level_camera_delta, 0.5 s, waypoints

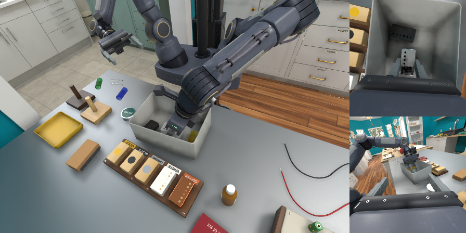R -218 325 635, 62 15 -77, -79 10 -61, 110. L -62 471 377, -40 90 19, 43 0 90, 37. Camera 502, -9 74 67, 99 12 0

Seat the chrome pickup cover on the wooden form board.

R500500500500500500500 L496409490504465511491
